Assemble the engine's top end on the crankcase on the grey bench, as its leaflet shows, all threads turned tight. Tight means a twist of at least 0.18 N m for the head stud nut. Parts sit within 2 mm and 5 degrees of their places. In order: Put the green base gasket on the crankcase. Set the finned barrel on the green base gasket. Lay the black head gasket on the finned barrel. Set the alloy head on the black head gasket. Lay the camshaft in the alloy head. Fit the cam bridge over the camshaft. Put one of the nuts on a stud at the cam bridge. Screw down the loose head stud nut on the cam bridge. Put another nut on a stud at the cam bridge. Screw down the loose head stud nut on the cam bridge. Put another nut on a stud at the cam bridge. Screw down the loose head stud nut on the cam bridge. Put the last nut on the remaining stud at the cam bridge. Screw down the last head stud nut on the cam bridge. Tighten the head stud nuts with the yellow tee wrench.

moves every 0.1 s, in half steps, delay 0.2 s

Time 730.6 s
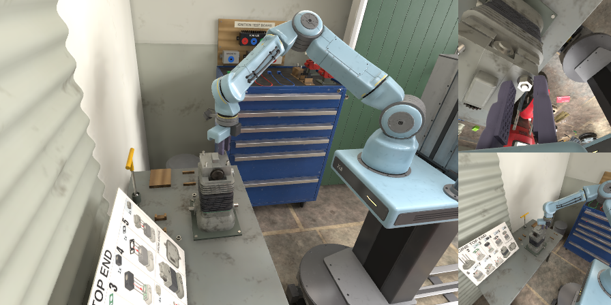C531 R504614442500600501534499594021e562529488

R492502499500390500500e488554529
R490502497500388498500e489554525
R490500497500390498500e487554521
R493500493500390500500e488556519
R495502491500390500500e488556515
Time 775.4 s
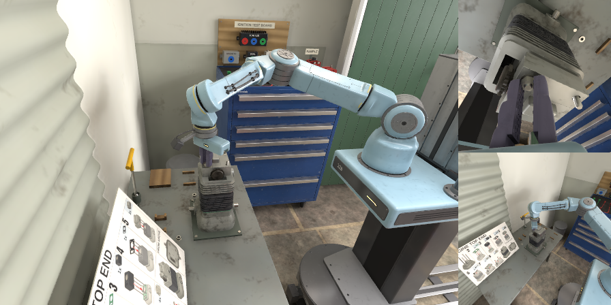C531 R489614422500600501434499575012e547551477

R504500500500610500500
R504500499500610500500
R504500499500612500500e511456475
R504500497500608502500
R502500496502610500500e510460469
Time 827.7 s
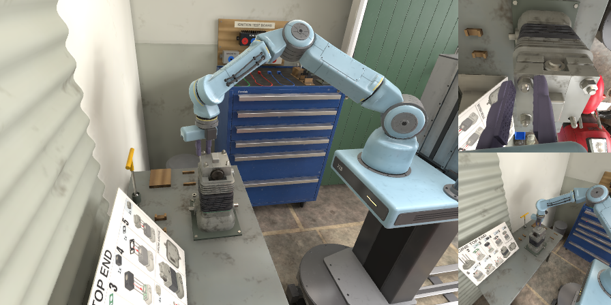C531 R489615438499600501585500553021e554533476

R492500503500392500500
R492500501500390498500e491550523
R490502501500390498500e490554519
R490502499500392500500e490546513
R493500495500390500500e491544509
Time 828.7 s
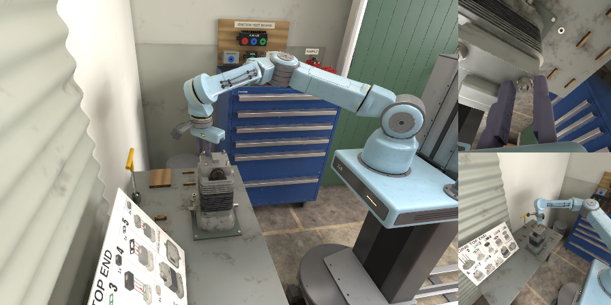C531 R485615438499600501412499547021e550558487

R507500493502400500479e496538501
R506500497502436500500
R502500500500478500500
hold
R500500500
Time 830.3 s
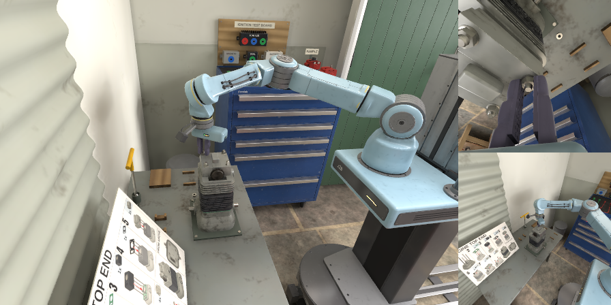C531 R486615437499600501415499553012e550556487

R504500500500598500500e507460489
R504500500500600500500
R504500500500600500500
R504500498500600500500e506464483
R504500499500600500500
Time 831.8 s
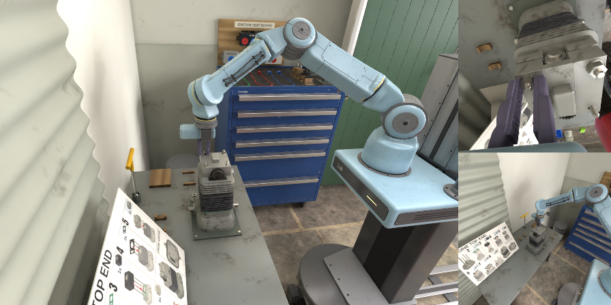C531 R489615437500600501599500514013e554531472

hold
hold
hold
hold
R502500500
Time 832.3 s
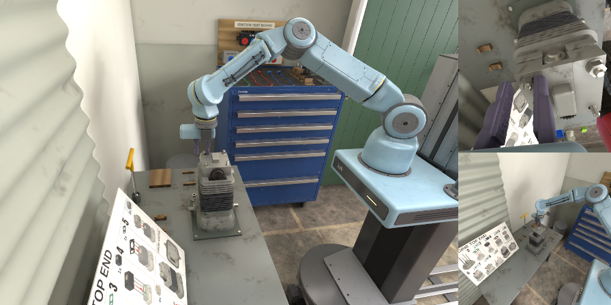C531 R489615437500600501599500512023e554531472

R504496500
R504478500502496500500
R500460504504492502500
R492464513511482505500
R487480525519470506503
R480490536525462509500
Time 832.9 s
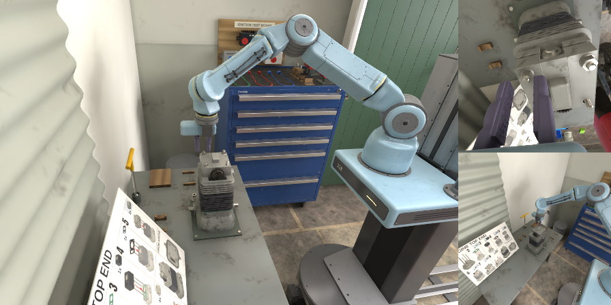C531 R489610437499600502599501515023e556527471

R474494545529458514500
R472496547528456516500e505498511
R472496545526456515500
R472496547524456515500
R470496545524456517500
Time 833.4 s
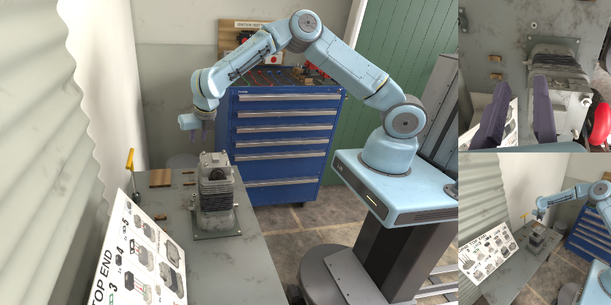C531 R483607447485596522587503549026e557525471

R468496546522454521500
R470496545518454520500e518502547
R471498541515454522500e518508553
R474506535513452522500e518512553
R482524518509450521500e514522554
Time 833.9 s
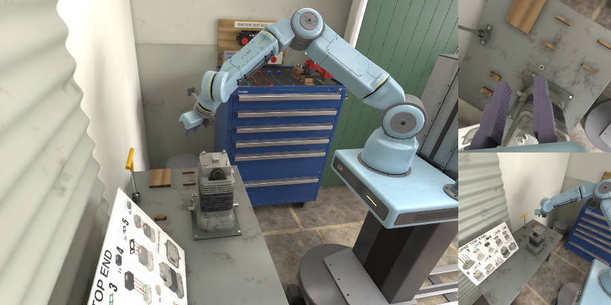C531 R475605460458586530558501581026e560525479

R492544503506452519500e509536558
R495554495504450519500e506552565
R497554494502448516500e509566572
R499554494500446514500e511574572
R499556492498448514500e512576564
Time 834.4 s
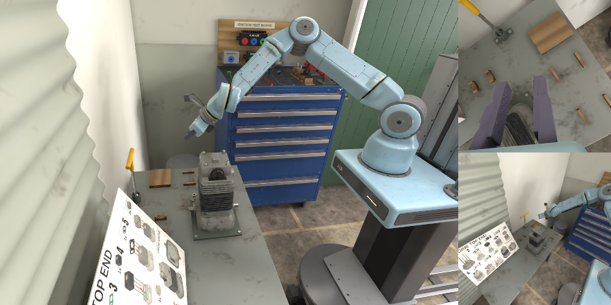C531 R471614463433573510515500599026e564533495

R499556492499448512500e508568547
R499560494499446508500
R501558494499446506500
R501558492498446504500
R503560492498446502500
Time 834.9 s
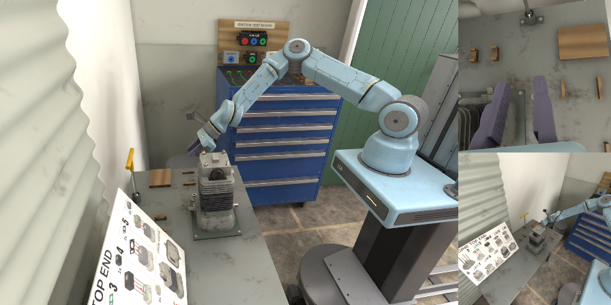C531 R471631461431566471461499592026e565552508

R505558493500446500500
R507558495502446498500
R507560495502446498500
R507560495504446497500
R509558495504448497500
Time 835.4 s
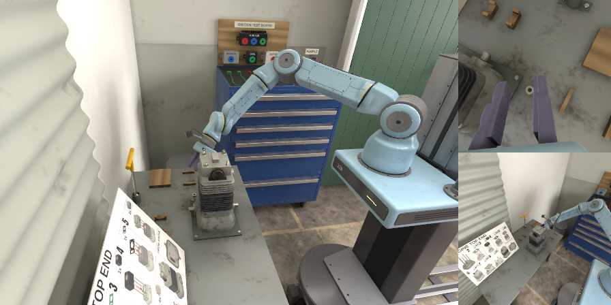C531 R472647460454566441420498560026e555562499

R509550495504454497500
R506546499504462497500
R504538499502476496500
R502534498502488498500
R500520500
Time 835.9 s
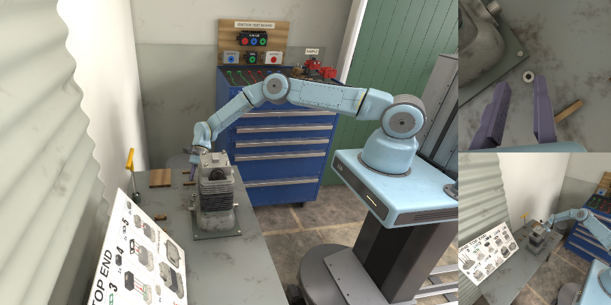C531 R474662459485570430402500521026e548581488

hold
R500498500
hold
R500502498
R497510490
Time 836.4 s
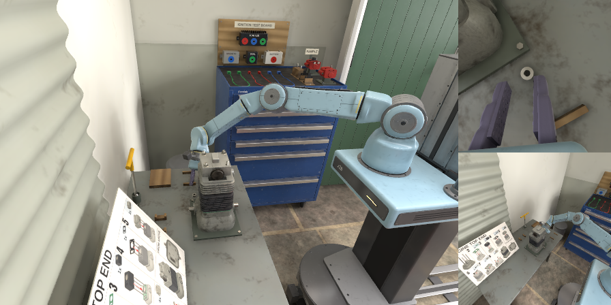C531 R474665459487570430402500518026e548583487

R496520481
R496524479
R498524486
R499522492
R500520496500500500474
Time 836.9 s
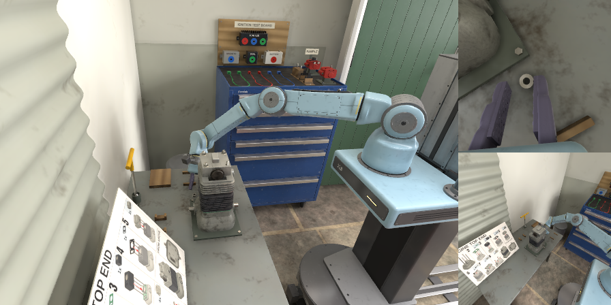C531 R474669456487570430402500518026e547587485

R506512497
R508502497
hold
hold
hold
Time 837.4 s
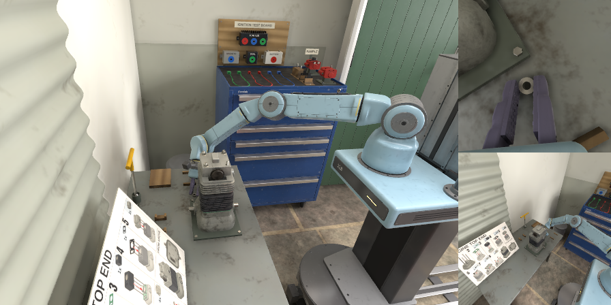C531 R475672454487570430402500518016e547589484

R500476502
R500446502502502498500
R500420502510504497500
R500406502517506496500e505388505
R500398502519508494500e507384493
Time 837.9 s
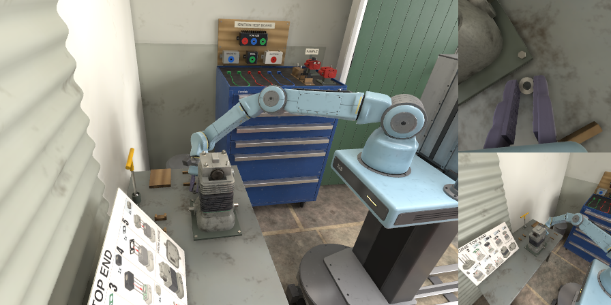C531 R475665455487572432402500519016e547577486

R501394504519508494500
R500394502519508494500
R500394502521508494500
R502396500521508493500
R504398497521508493500
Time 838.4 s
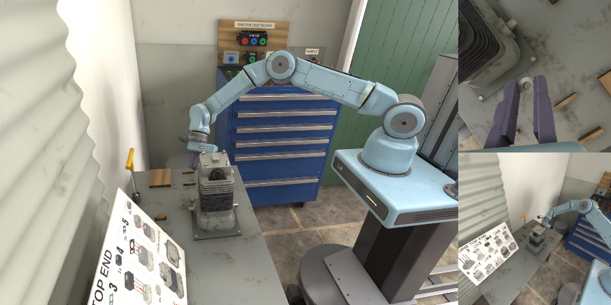C531 R475639455485582445403500526016e549551482

R512404483523510493500
R520412464525510491500
R533430442526510489500
R543454427526510489500
R549476415522510489500
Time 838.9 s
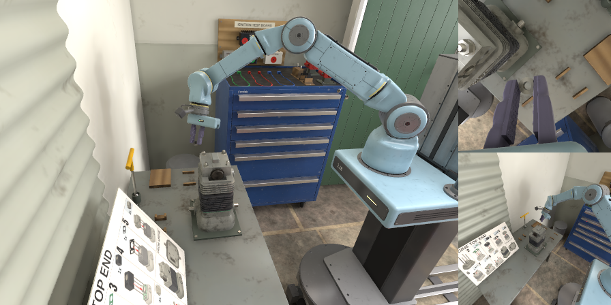C531 R477612452487593465406500535016e555526465

R551490410520508488500e524462416
R554500408519508490500e524472418
R553502410519508490500e524478416
R551500410519508490500
R551500410519508490500
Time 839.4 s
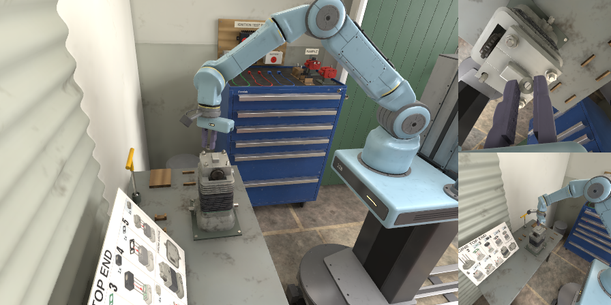C531 R492605427495599487410501544016e564511437

R554500408517508490500
R551500410518508488500
R551502410520508488500
R554504408519508490500
R551514414519510490500
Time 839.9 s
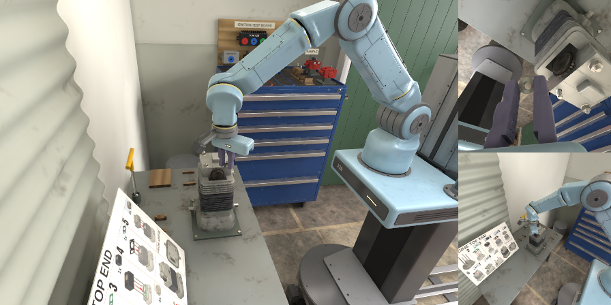C531 R506605402504600505414501552016e571510414

R548530419522510487500e505538430
R541558430522510485500
R533580448522510485500
R522594470520510484500
R512600487518510486500
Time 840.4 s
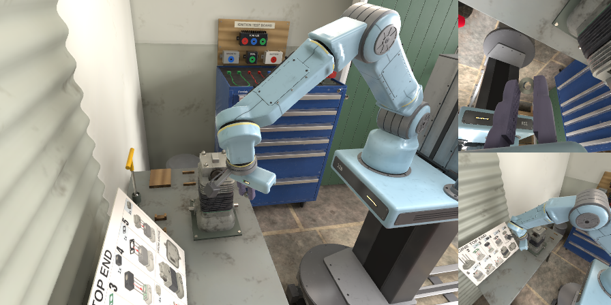C531 R518612381516596522419500559016e572518398

R506606499516510486500
R504606502516508486500
R502604504516508488500
R502606502516508488500
R502602502514508488500
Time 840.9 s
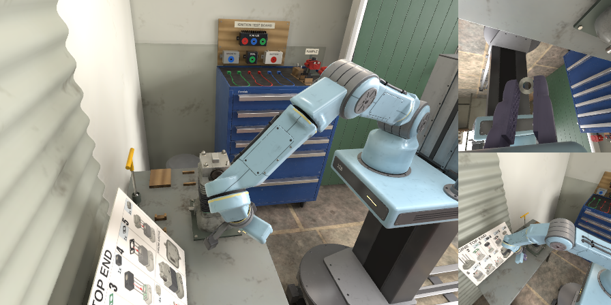C531 R521639377531588536425500566016e564545386

R504596502514506488500
R502576502509504491500
R502556500505504495500
R500532500
R500520500
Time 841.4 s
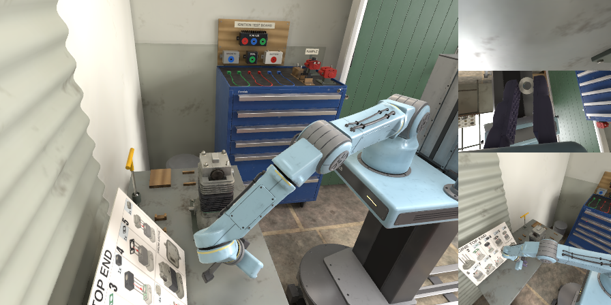C531 R522666377544578544429499571016e559580384

R500516500
R500516500
hold
R500502500
hold
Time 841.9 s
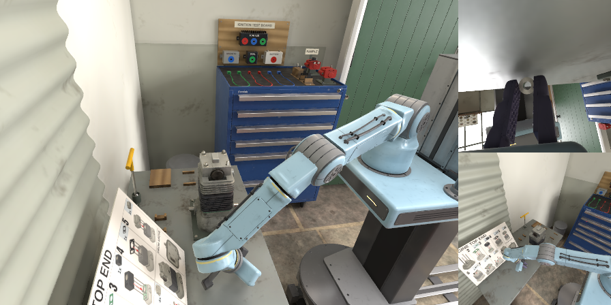C531 R522672377544578544430499571016e558585384

hold
R500500500500500500511
hold
hold
hold
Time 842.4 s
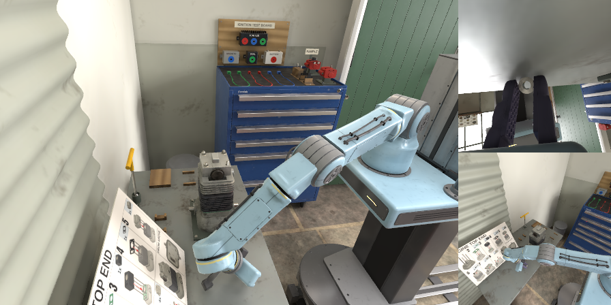C531 R522672378544578544430499571026e558585384

hold
R496498501
R493494505
R499478508
R505462509500500502500e496442500
R514464514493498507500
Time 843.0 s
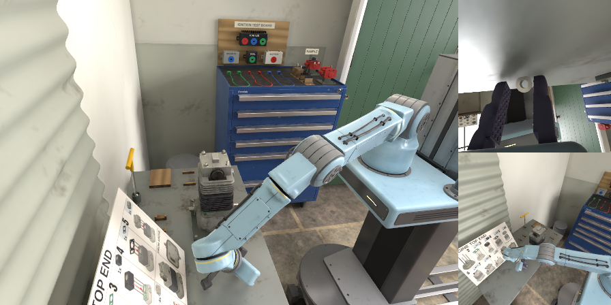C531 R521672378544578544430499571027e558585385

R520478521486500514500
R516490514477500523500
R508498503470500529500e516414500
R500500500468500532500e521426496
R498498500466500534500e520430500
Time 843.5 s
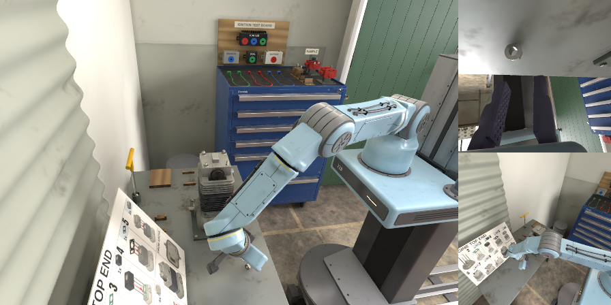C531 R525665382535586536430499571027e559563385

R498498500466500534500e515438510
R498498500465500536500e503444525
R498498500465500536500
R496496501468500532500
R498498500470500531500
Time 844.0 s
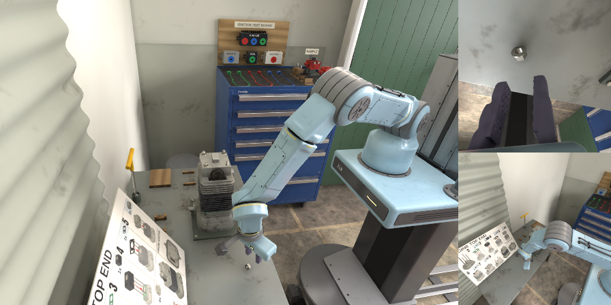C531 R525665382506600506430500571027e563544387

R498496498472498529500
R498494500472498529500e443508634
R498494500472500529500
R498492500468500530500e447552651
R498492498468500532500
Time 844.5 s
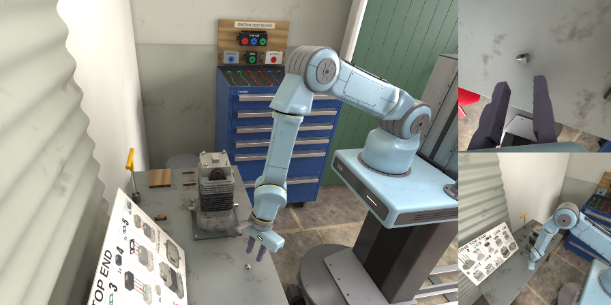C531 R525664382475594477430499571027e548541422

R496492501470500531500
R498498498475498523500
R498510500484500514500
R500518498493500507500
hold
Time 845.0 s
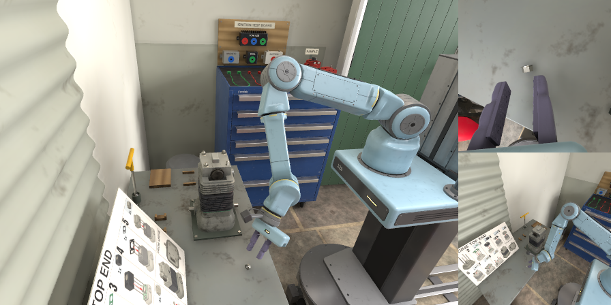C531 R525663382455577456430499571027e541554447

R500504500
hold
hold
R491518491500506500500
R484534482500512500500
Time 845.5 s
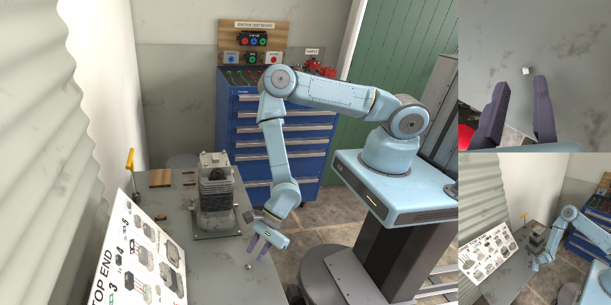C531 R525665382452574453430499571027e540559449

R486538484500510500500
R495530493500506500473
R503516494
R505504493
hold
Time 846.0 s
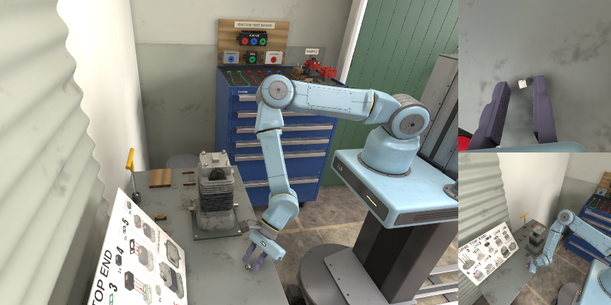C531 R523672379449574457435500576027e539567445

hold
R500500500
hold
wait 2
R500478500502496500500
R502456500504492499500
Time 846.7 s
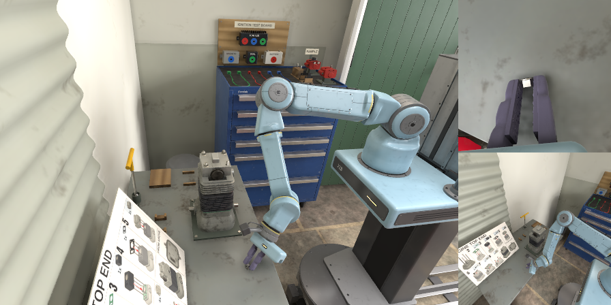C531 R523673378449574457435499576014e539568445

R502448500511482495500
R504450499517470492500
R504448499524462489500
R506444501526456487500
R506442501526454487500
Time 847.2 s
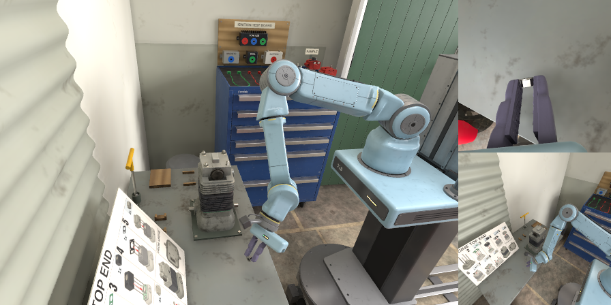C531 R524663378457579456425496566014e542552442

R506442503526454487500
R504442502528454487500
R505442505528456487500
R507444509528456487500
R508448515529454491500e539458458
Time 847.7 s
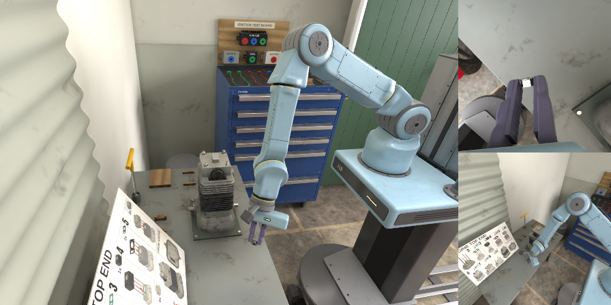C531 R525645379487594467403495523014e556524424

R512460530528454499500e536464470
R518470547528454505500e537464474
R521474555527454509500e541464475
R521474555529454514500e546462473
R522474553526454515500e546464471
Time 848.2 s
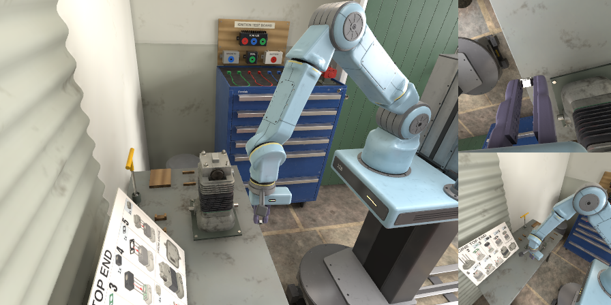C531 R529634386499599488401497484014e565515418

R521474555526454515500e550466470
R519474555526454515500
R520474551527454513500
R520474551527454513500
R514474552526454517500
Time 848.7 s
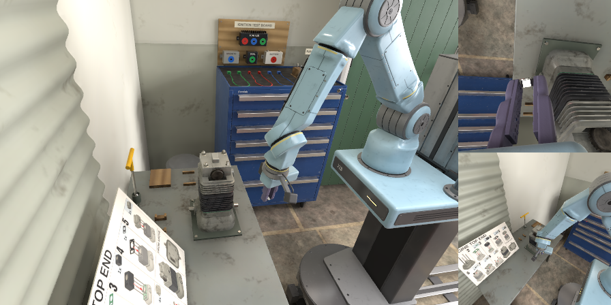C531 R535625402484598511421494439014e581504409

R491474541522454521500
R466472528515456524500
R453474524509456525500
R449474520505456527500
R445472519503454529500e516542431
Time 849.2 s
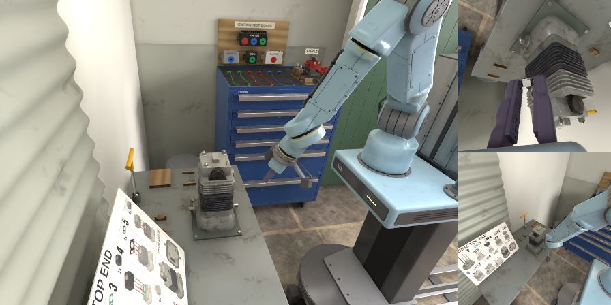C531 R533618413460590518454497411014e594503394

R443468517502454531500e498544447
R443468519502454532500e482540466
R445470518504454533500e465536486
R447470520504454531500e453528506
R449470520502454531500e445522523
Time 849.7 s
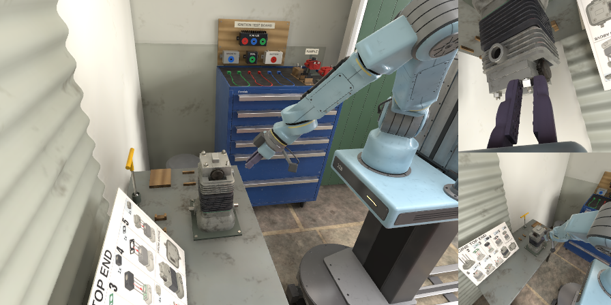C531 R518610418434575497497494400014e592513383

R458482515501458526500e444520533
R471494510499466522500e446520534
R483512504498478514500e455522523
R494526499497488508500e464526512
R500522500
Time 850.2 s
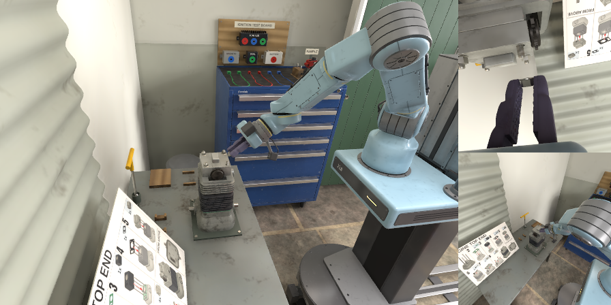C531 R508604422424559474533500406014e581517389

hold
hold
hold
R500506500500500498500
R500512500502500496500
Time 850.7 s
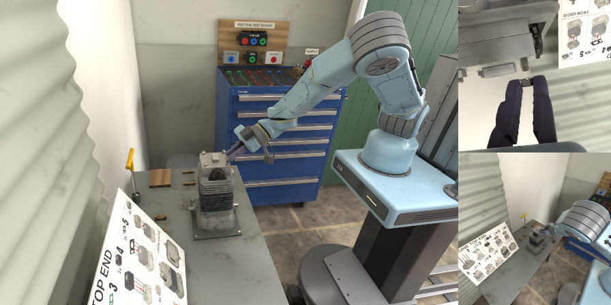C531 R507608422423556469538500407014e576521390

R498514500
R500512498
R500506500
R500502500
hold
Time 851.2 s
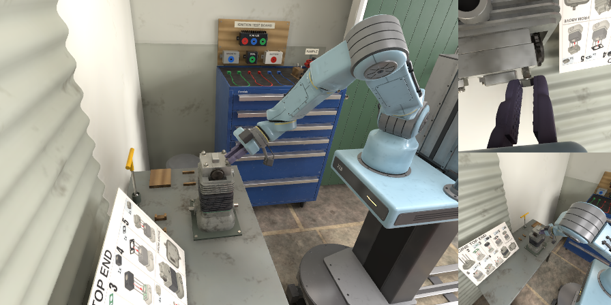C531 R507611422424558469538501407014e575523390

hold
R500504500
R500506500
R500508500
R500508500
hold
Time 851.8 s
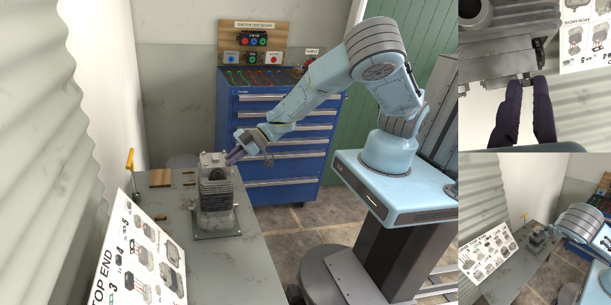C531 R507612422424558469538501407014e574524390

hold
R500506500500500498510
R500506500500500498508
R500506500
hold
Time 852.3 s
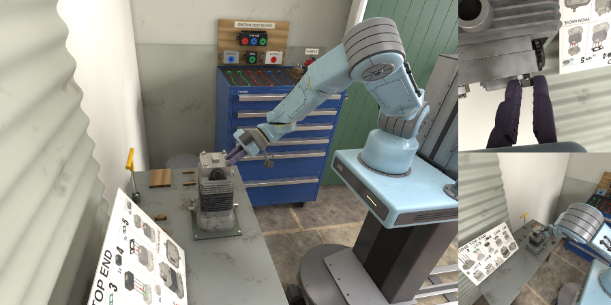C531 R507613422424558469538500408022e574524390

R500502500
R500502496
R500500496503500494500
R500500496506500487500e513494490
R498500498509500477500
R498502498512498467500e519484494
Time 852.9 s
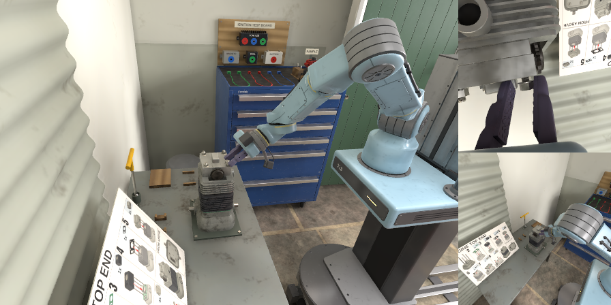C531 R507613421425559470538500407022e574524389

R498500500515498462500e517490490
R500500500517500460500e515504478
R500500500519500460500e508522471
R500500500519500456500e500538466
R500500500520500452500e491540477
